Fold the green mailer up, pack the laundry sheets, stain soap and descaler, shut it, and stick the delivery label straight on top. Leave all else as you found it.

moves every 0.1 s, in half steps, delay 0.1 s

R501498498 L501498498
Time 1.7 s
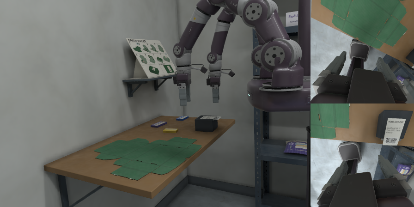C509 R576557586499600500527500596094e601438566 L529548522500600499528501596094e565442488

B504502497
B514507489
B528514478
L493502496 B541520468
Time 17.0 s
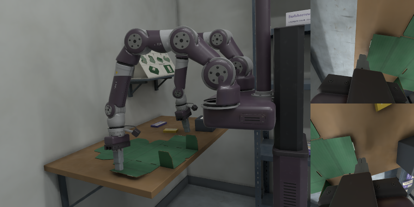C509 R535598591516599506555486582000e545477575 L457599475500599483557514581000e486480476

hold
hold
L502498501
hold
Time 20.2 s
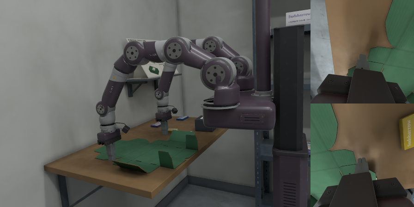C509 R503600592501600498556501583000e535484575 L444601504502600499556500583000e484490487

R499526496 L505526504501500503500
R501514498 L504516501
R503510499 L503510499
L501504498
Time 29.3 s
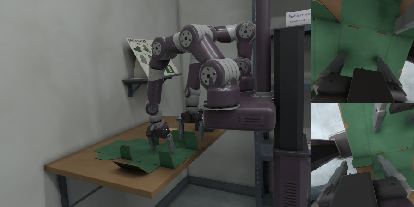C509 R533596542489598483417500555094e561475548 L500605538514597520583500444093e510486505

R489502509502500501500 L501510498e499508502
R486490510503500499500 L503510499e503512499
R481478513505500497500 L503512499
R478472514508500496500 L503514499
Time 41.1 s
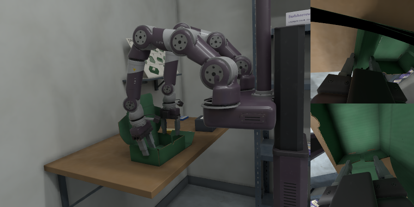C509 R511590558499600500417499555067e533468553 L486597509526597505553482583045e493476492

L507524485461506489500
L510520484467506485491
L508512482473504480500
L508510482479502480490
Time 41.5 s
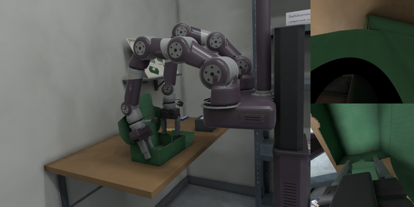C509 R511590558499600501417498555067e533468553 L487601507534592479556498583027e492485500

L508510484485502487492
L508510490494500494490
L508510494499500497480
hold
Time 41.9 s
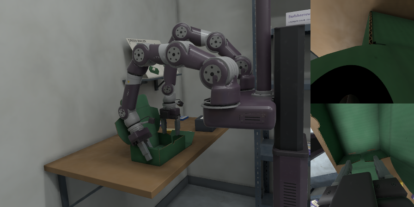C509 R511590558498600501417498555067e533468553 L487602505541587472556500583020e490491501

hold
hold
hold
hold
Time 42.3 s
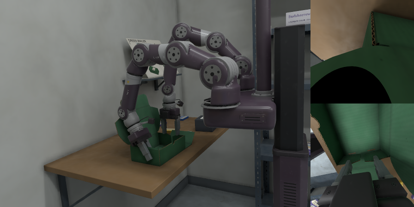C509 R511590558499600501417498555067e533468553 L487602504541587472556500583014e490491501

hold
hold
hold
L506506500500500500507
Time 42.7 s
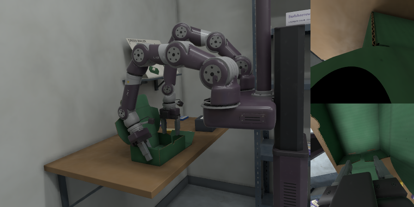C509 R511590558499600501417498555067e533468553 L487602504541587472556500583014e490491501

L506508500
L506514500
L506520500
L506522500
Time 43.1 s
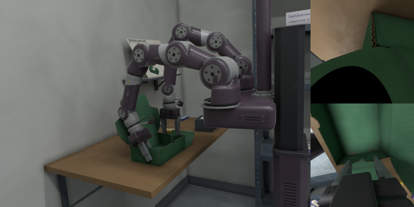C509 R511590558499600501417498555067e533468553 L487603504540587472556501583015e490492501

L506524500
L506526500
L507528498
L509526499
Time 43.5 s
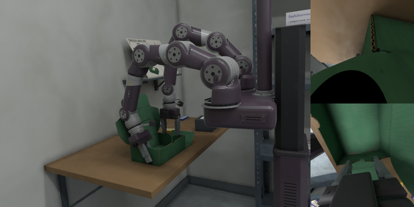C509 R511590558498600501417498555067e533468553 L487605504537589474556501583015e490492501

L511524497493498489510
L511522497
L511520497494496487500
hold
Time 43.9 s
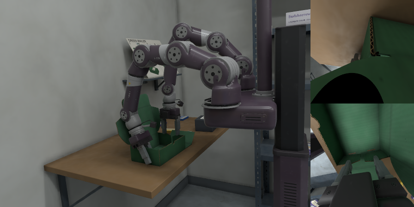C509 R511590558498600501417498555067e533468553 L486606505536590475556501583025e490493502

hold
L511516493490500486492
hold
hold
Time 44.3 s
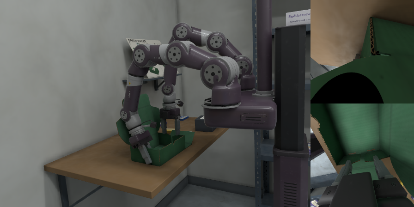C509 R511590558498600500417498555067e533468553 L486606505536590475556501583017e490492501

hold
R504502499499502497500 L510508495
R506490502499508497493 L510500495
R509476510501522498500 L510498495492500487503
R513466519500538500475
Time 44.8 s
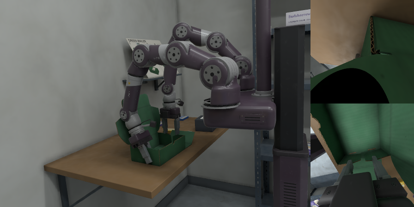C509 R511589558499600500419500559060e533467553 L487605505537589474556501583017e490492501

R521472526498552499500
R526482530496558499500 L508506496496500492500
R528494535494558498500
R532500538494558500500
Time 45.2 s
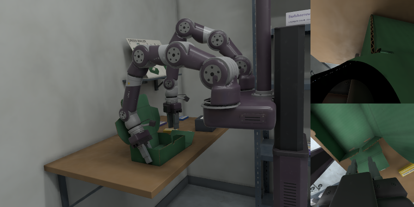C509 R515584564499600498446501584035e538462557 L487605505539588473556501583020e490493501

R533502539494558500500
R532502536494558500500
R532502536494558498500
R534504537494558498500
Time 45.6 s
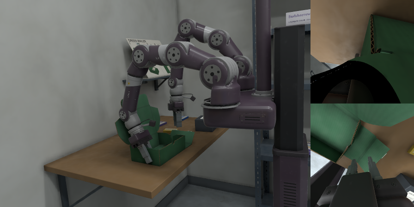C509 R522584572497600494485506599035e542462565 L487605505539588473556501583020e490493501

R534504537494558498500
R532502538494558500500
R532502538494558500500
R532506538494558500500
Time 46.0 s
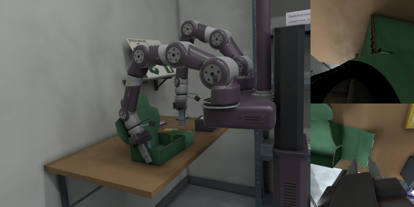C509 R528585580494599490527511596035e547462573 L487605505539588473556501583020e490493501

R535520539494546500500
R536538537494532500500
R530564529496518501500e505558554
R520576517497506501500e492570548
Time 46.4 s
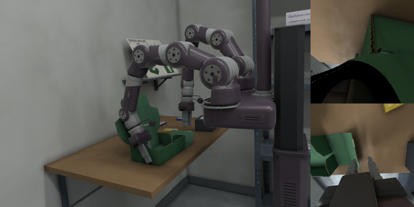C509 R534589588491599487552516584035e553466582 L487605505539588473556501583020e490493501

R512554508499500502500e496550526 Le497516503
Re500520506
hold
hold
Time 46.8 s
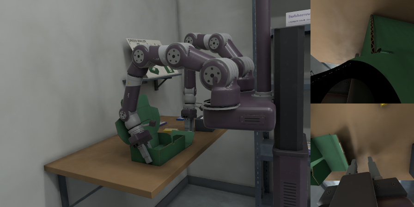C509 R537600590490598486555518582035e552476589 L487605505539588473556501583020e490492501

hold
hold
R498500499
R496500501
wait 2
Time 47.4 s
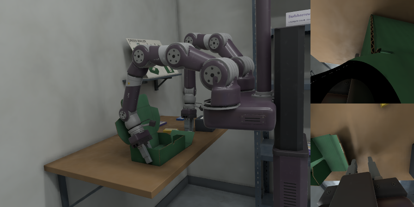C509 R537600590490598486555517582035e552476589 L487605505539588473556501583020e490493501

hold
R485494476492500504505
R470488452485500508515
R461486440484498509500
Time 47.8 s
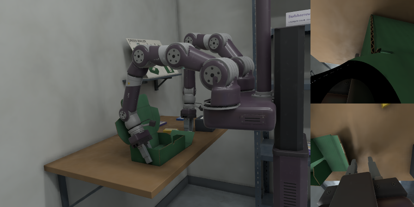C509 R536600590489598486555518582035e551476588 L487605505539588473556501583020e490493501

R461488440484500511511 L508506496
R465476446484500511500
R468462451485500512500
R469460454491500508500
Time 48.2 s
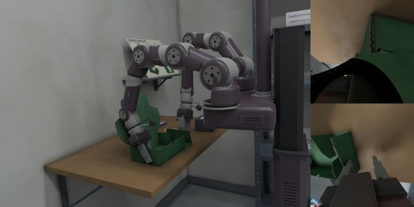C509 R528596578482595473552532579060e549475583 L487605505539588473556501583020e490493501

R468466451495500503500
R468476451
R467484449498500499492
R468492451
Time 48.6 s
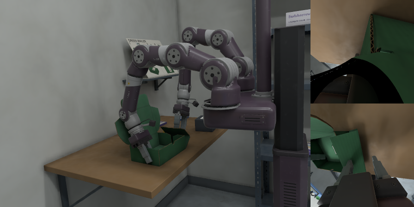C509 R521589568480593469552537577060e547469576 L487605505539588473556501583020e490493501

R470498452
R472502457
R475506462501498498500
R481514468503498486500
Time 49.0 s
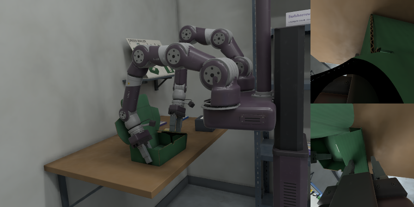C509 R515589558480593469552537577052e543469568 L487605505539588473556501583020e490493501

R490520473507498473493
R498530480508498465500
R504536487508496463500
R511536493507494460500
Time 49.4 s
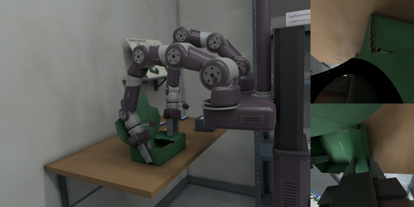C509 R512592552496596472556525579045e534471562 L487605505539588473556501583020e490493502

R518532498507494460489
R521524501503494461500
R520518503498494463492
R521510505492494468500
